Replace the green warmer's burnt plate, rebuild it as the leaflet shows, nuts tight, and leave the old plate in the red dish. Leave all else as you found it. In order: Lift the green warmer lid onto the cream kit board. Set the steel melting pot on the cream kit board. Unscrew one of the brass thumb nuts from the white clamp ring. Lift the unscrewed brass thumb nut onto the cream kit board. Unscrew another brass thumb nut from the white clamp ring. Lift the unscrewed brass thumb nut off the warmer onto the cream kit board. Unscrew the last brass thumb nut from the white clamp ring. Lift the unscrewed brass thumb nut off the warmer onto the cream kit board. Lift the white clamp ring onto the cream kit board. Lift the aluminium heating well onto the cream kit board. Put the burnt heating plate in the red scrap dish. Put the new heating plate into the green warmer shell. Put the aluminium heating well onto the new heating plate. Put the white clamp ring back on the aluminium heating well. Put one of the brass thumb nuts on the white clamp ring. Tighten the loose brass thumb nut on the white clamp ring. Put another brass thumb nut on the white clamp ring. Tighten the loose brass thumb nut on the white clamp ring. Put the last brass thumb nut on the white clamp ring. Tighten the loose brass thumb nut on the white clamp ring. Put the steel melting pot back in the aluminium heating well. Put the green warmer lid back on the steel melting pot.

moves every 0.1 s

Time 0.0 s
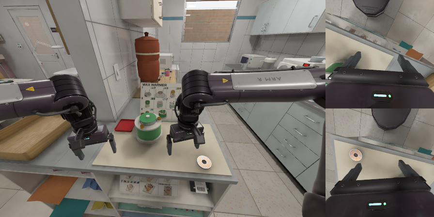C532 R521597323500600500404500474110e590516297 L435599319500600500404500473110e398516255 E485532

R500499499 L500499499
R500498499 L500498499
R500493499e498493501 L500493499e501494502
R500486498e498486501 L500486498e501487502
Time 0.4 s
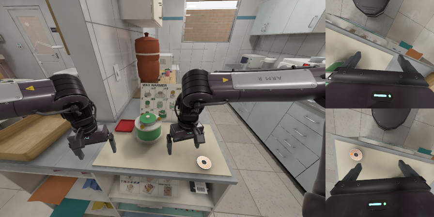C532 R521596323500600499404500474110e590516296 L435599319500600500404500473110e398515255 E485532

R500480498e498482502 L500480498e501482502
R500476498e498480501 L500476498e502480502
R500475499e498479500 L500475499e502479501
R500477499e498480501 L500478499e502480502
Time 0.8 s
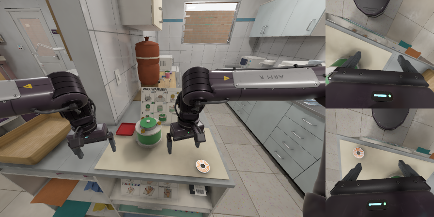C532 R521595323500600500404500474110e590516296 L435597319500600500404500473110e398515255 E485532

R500480499e498480502 L500480499e501481502
R500481499e498480502 L500480499e501481503
R500480499e498480502 L500480499e501480502
R500479499e498480501 L500480499e501480502
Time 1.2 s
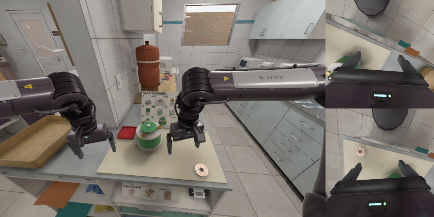C532 R521595323500600499404500474110e590517296 L435597319500600500404500473110e398516255 E485532

R500480499e498480501 L500480498e501481502
R500480498e498481502 L500480498e501481502
R500480498e498480502 L500480499e501481502
R500480499e498480501 L500480499e501481503
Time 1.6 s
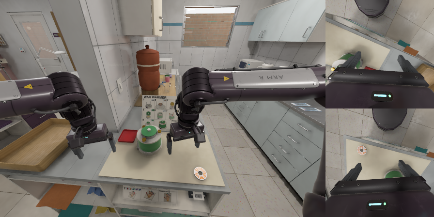C532 R521595323500600500404500474110e590517296 L435597319500600500404500473110e398516255 E485532

R500480499e498480501 L500480499e501481502
R500481499e498481502 L500481498e501481502
R500485498e498482503 L500485498e501483503
R500492498e498489503 L500492499e501489504
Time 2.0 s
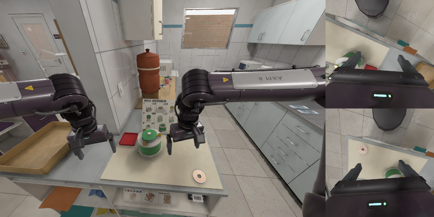C532 R521596323500600500404500474110e590517296 L435599319500600500404500473110e398516255 E485532

hold
hold
hold
hold
hold
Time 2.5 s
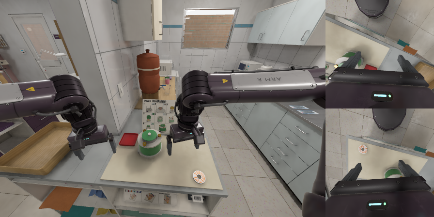C532 R521597323500600499404500474110e590516296 L435599319500600500404500473110e398515255 E485532

B501500497
B504501487
B509501472
L501500500 B513502458
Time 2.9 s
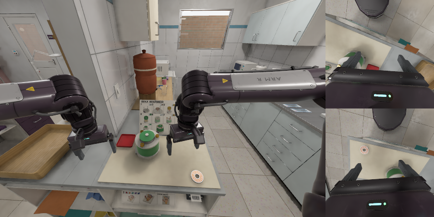C532 R521597323500600500404500474110e590516298 L435599319500600500404500473110e398516256 E485532

B517502447
B519502438
B521502432
B522503429
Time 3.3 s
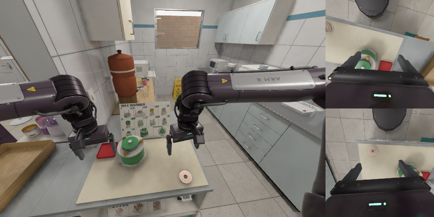C532 R521597323500600499404500474110e591516296 L436599319500600500404500473110e398516255 E485532

B522503429
B521502432
B519502439
B516502448
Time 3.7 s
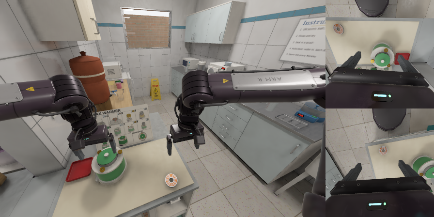C532 R521597323500600499404500474110e591516296 L435599318500600500404500473110e398515255 E485532

B513502459
B509501472
B504500487
hold
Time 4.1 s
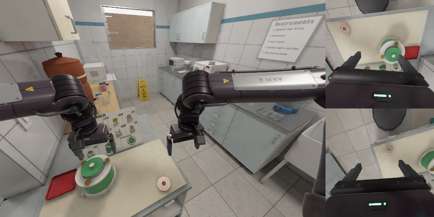C532 R521597322500600499404500474110e590516296 L436599318500600500404500473110e397515254 E485532

hold
hold
hold
R500500501
